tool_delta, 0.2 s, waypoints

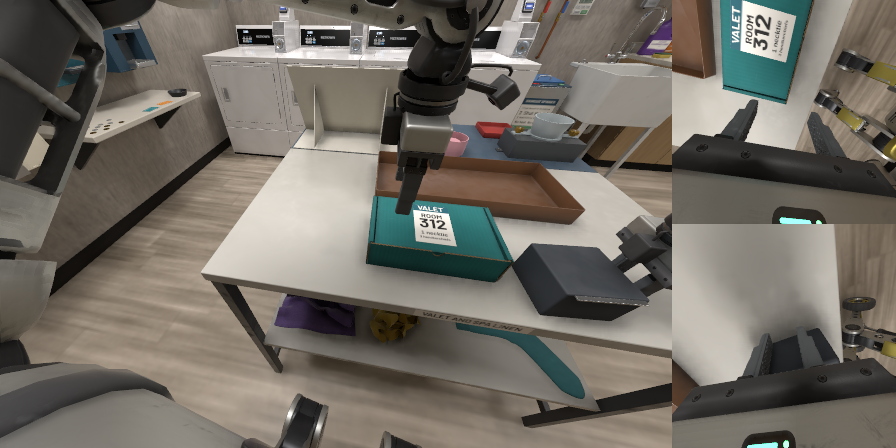R 502 360 215, 0 100 0, -24 0 -97, 35. L 104 200 288, 1 100 7, -18 7 -98, 70. Base. Camera 396, 0 69 72, 100 0 0

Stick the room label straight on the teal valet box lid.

R482502501501500510499 L499499500500500500500 B500500500
